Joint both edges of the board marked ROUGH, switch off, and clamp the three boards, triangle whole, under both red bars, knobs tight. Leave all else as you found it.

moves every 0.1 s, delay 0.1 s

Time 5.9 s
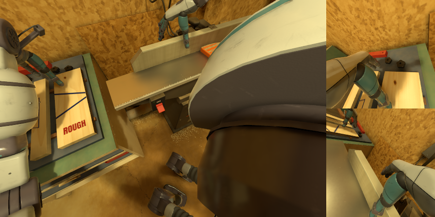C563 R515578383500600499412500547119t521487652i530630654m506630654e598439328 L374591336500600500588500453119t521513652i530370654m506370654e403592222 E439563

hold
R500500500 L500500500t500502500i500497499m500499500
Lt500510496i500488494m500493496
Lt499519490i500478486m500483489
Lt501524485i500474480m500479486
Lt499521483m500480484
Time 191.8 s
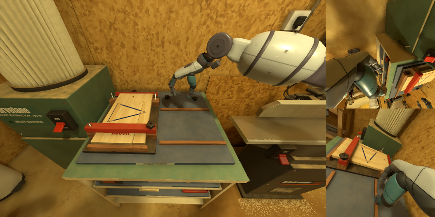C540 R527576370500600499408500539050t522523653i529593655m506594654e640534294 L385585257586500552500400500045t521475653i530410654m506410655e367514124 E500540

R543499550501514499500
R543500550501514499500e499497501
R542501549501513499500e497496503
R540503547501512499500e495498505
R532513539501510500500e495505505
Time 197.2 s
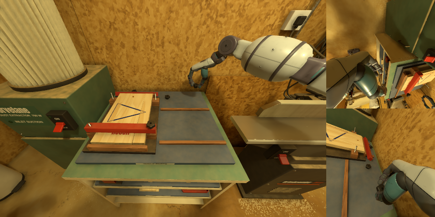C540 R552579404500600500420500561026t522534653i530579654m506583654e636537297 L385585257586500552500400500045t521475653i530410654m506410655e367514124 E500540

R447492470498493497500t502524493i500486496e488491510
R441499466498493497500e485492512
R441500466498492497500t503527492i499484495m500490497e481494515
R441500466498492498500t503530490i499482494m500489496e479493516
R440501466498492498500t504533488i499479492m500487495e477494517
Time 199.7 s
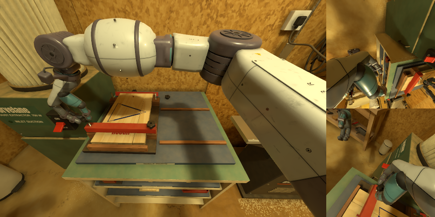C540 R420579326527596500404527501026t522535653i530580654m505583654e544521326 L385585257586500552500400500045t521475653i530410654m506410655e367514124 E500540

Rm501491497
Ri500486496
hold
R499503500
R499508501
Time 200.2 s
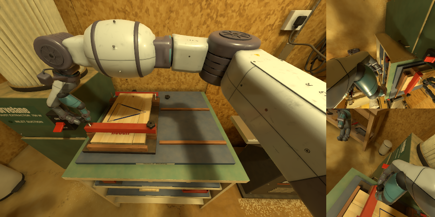C540 R419579326526597500403526501026t522535653i530579654m506583654e544521326 L385585257586500552500400500045t521475653i530410654m506410655e367514124 E500540

R498510501e500502500
R499509501
R501505500
R503504500
R504501500500500502500t502524493i499484495m501490497
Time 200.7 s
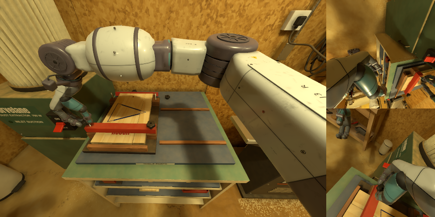C540 R419583326526597500403526501026t522535653i530580654m506583654e543522326 L385585257586500552500400500045t521475653i530410654m506410655e367514124 E500540

R503501499500500503500t502523493i499485495
R503500499500500507500
R504500499500500512500t502524493i499484495
R507500500500500516500t502528491i499482494m500489496
R507501500500500516500t502523493i500486495m500490496
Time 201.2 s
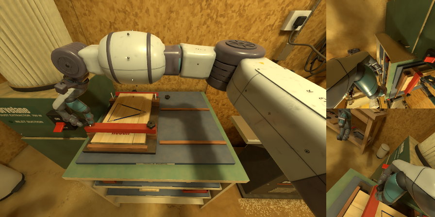C540 R420583326514599500401514501026t522535653i530579654m506583654e550526327 L385585257586500552500400500045t521475653i530410654m506410655e367514124 E500540

R505504501500500512500t502526492i500483495m500489496e526519501
R502506500500500506500t503529490i500481493m501488495e514510500
R500507500t503533488i499479492m501487495e505505500
Re500502500
Rt503530490i499482494m500488496
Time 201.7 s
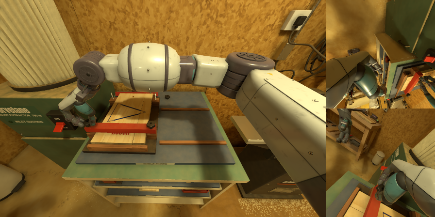C540 R421585326500600500400500501026t522535653i530579654m506582654e561533328 L385585257586500552500400500045t521475653i530410654m506410655e367514124 E500540

Rt503531490i499481494
Rt504533488i499480493m501487495
Rt502525492i500485495m501490497
Rt501509498i500495498m500497499
Rt500499500i501500500m499500500
Ri500501500m500501500
Rt500499500
Ri500501500m500501500
Rt500498500i500503500m500503500
Rt500493500i500507500m500507500
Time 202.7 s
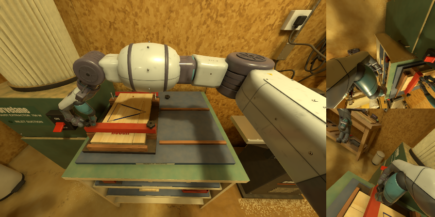C540 R421585326500600500400500501030t522532653i530581654m506584654e561534328 L385585257586500552500400500045t521475653i530410654m506410655e367514124 E500540

Rt500489500i500511500m500509500
R500500500t500493500i500508500m500506500
Rt500498500m500501500
hold
hold
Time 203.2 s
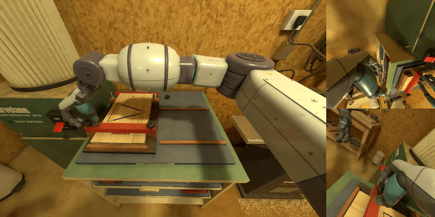C540 R421585326500600500400500501048t521524653i530592654m505592654e561534328 L385585257586500552500400500045t521475653i530410654m506410655e367514124 E500540

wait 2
R496499498
R491498495
R484498491
R480499490e482496500
R478500493e479498500
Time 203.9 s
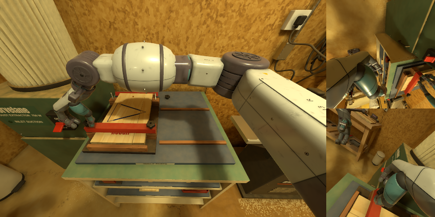C540 R417585324501600500400501501050t521521654i530592654m505592654e558533328 L385585257586500552500400500045t521475653i530410654m506410655e367514124 E500540

R478500499e479497499
R480501507t498507499
R483500514t496508499
R491502520t494506499
R498501524t491504499
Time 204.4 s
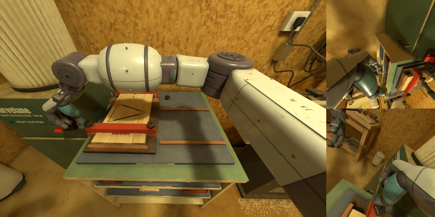C540 R407585326501600500400501502043t527528653i530592654m506591654e547534328 L385586257586500552500400500045t521475653i530410654m506410655e367515125 E500540

R508501523t491499500
R515501524t492496500
R521502522t493491501m497502500
R526502518t494485502m495498500e527499501
R528502511499505501500t495479503m493494499e529497501
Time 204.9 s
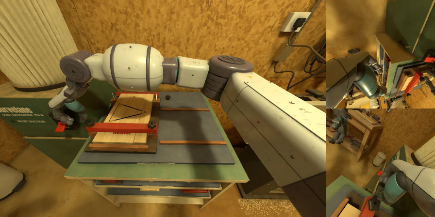C540 R411585330501600501400501496034t519542650i530592654m511599655e550536329 L385586257586500552500400500045t521475653i530410654m506410655e368515125 E500540

R527503501t498472504m493494499
R515504483t503473503m499498499
R503499478t506489501m501500500
R492499479t505503500
R486501485t504509500
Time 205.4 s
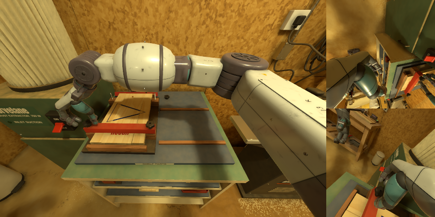C540 R418585326500600500400500501057t518514653i530592654m505591654e557534328 L385585257586500552500400500045t521475653i530410654m506410655e367514125 E500540

R482501493t502509500
R481500499t501509499e481496499
R480500507t499511499
R483501514t497512499
R490502520t495508499
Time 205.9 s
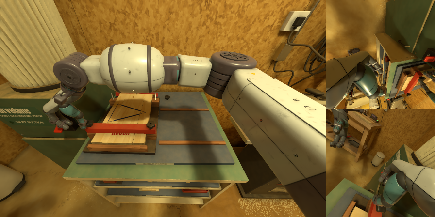C540 R409586324500600500400500502049t527523653i530592654m505592654e549533328 L385586257586500552500400500045t521475653i530410654m506410655e366515125 E500540

R499501524t492505499
R508500523t492500500
R515501524t493497501m498502501
R520501522t494492501
R525501518t495486502m495497500e526499501
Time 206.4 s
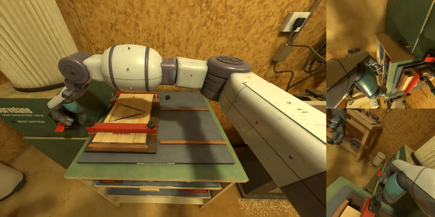C540 R410586330501600501400501497034t520540651i530592654m511598656e549536329 L385586257586500552500400500045t521475653i530410654m506410655e367515126 E500540

R528501511t497481503m493493499e528497501
R527502501t499473504m494493498e526497501
R516504484t504472503m498498499e517499500
R503501477t507483501m501500500e507498500
R492499479t504500500e496496500
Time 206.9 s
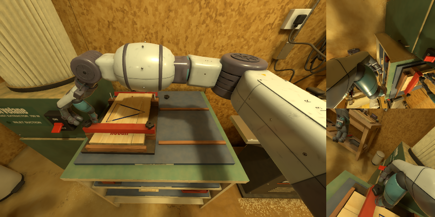C540 R418585328500600500400500500054t517517653i530592654m504591654e557534328 L385585257586500552500400500045t521475653i530410654m506410655e366514124 E500540

R488502484t503508500e489497500
R491500493t502510500
Rt501508499
Rt500509499
Rt500509499
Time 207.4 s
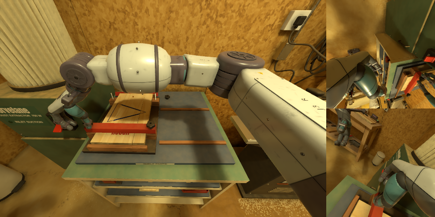C540 R415585322500600500400500501052t522519653i530592654m505591654e554533328 L385585257586500552500400500045t521475653i530410654m506410655e367514124 E500540

Rt499508499
R495500501t499508499
R488500502t498508499
R482500505
R481500511
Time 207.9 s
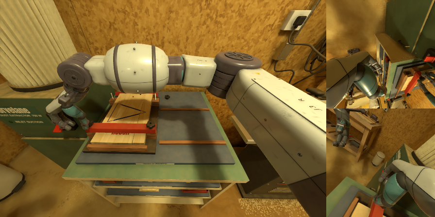C540 R412585322500600500400500502047t525524653i530592654m505591654e552533328 L385585257586500552500400500045t521475653i530410654m506410655e366514124 E500540

R486501517t495504500
R494500521t493501500
R503501522e502502500
R510501523t495495500m499502500e508501501
R517501523t495492501m498503500e516501501
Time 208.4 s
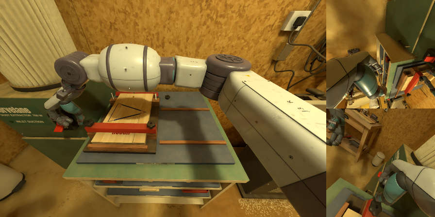C540 R408585328500600500400501499036t522536652i530592654m509592654e547535328 L385585257586500552500400500045t521475653i530410654m506410655e367514125 E500540

R523501521t496487501m496501500e523502501
R527501516t496482503m494497500e525500501
R528501508t498475503m492492499e529499500
R523503494t501469505m493494499
R511502480t507475503m500498500
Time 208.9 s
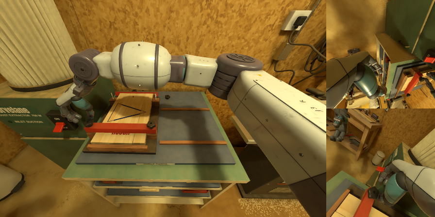C540 R416585331501600501400501499045t514527652i530592654m504592654e554535327 L385585257586500552500400500045t521475653i530410654m506410655e367515124 E500540

R499501478t505495500m502500500
R489500481t503507499
R484501487t502511499
R482501495t501508500
R481500503t500509500e481499500
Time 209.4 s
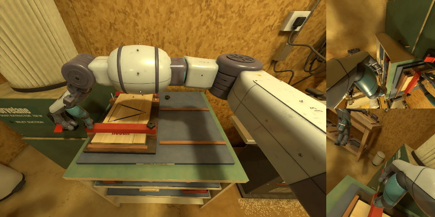C540 R414586322500600500400500501055t522517653i530592654m506591654e554534328 L385586257586500552500400500045t521475653i530410654m506410655e367515125 E500540

R481500510t498510499e482498500
R485500517t496511499
R493500522t493507499
R502501524t492503499
R511501523t492499500
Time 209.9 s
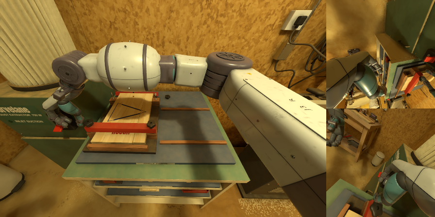C540 R407585327500600500400500501040t524531652i530592654m508590654e547533328 L385585257586500552500400500045t521475653i530410654m506410655e367514124 E500540

R517501523t493495501m498502501
R523501521t494490501
R527501516t495484502m495496499e528498500
R528502508t498478503m493491499e528497500
R522504492t501472505m493494499e522498500
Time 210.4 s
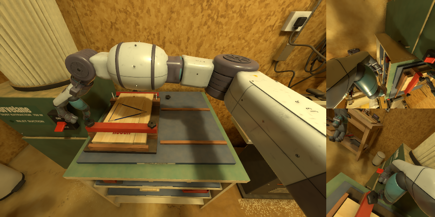C540 R415585332501600501400501498033t514540650i530592654m508593655e552535328 L385586257586500552500400500045t521475653i530410654m506410655e368515124 E500540

R510503479t506479503m499499500e513499500
R498498478t505494501e502496500
R489499481t504505499e492496500
R485502488t503509499e485498500
R482501496e482499500
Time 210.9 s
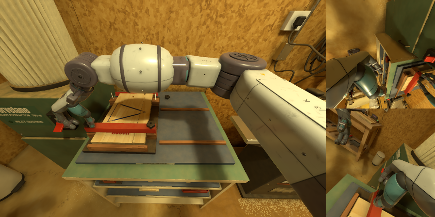C540 R416586323500600500400500501054t521517654i530592654m505591654e556534328 L385585257586500552500400500045t521475653i530410654m506410655e367514125 E500540

R480500503t500509499e481500499
R481500509t498510499
R485500517t495511499
R493502522t493506499
R503501524t492503500
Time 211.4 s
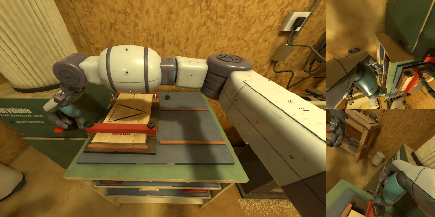C540 R407586326501600500400501502043t526528653i530592654m506591654e548534328 L385586257586500552500400500045t521475653i530410654m506410655e367515125 E500540

R511501524t493499500m499502500
R514501524t494495500m498502500
Rt494489501m496500500
R509501519t495485502m494497500
Rt497481503m492495500
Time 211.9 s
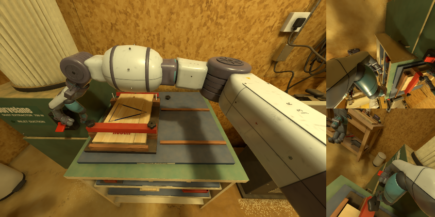C540 R409586330501600501400501496036t519538651i530592654m511596655e548537329 L385586257586500552500400500045t521475653i530410654m506410655e367515125 E500540

Rt499479503m492494499
Rt501476503m491492499
R515502517t502474503e518497501
R524502517t503472502m491492498
R529502513t504469502m491491498
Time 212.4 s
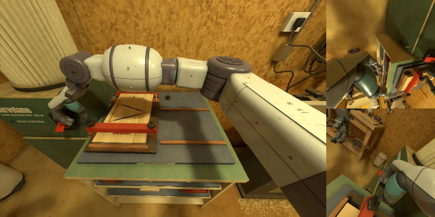C540 R411586329501600502400501493036t516538651i530592654m510598655e550535329 L385586257586500552500400500045t521475653i530410654m506410655e368514125 E500540

R531502507t507465503m492488498
R519504489t508475501m497497500
R505500480t504499500m503503501
R492500478t500515500m503505501
R487500483t498519500m503504501e489494500
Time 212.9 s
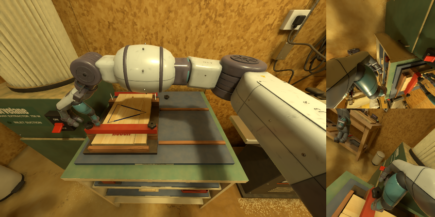C540 R417586325500600500400500501062t523509654i530592654m504590654e557535328 L385585257586500552500400500045t521475653i530410654m506410655e367514125 E500540

R483501491t498516499m502502500e484495500
R480500498t499520499e480498500
R478500507t496523499e480501499
R480501515t492521498e483502499
R488501521t491512498
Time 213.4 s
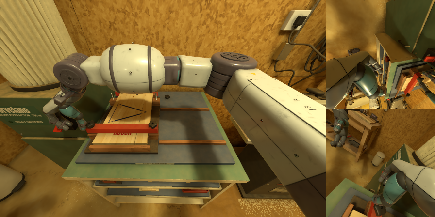C540 R409586323500600500400500502045t525527653i530592654m506592654e550534328 L385585257586500552500400500045t521475653i530410654m506410655e367515125 E500540

R498502521t497500499
R506498521t501493501
R512499523t502491501
R518499521m495499500
R524499518m494496500
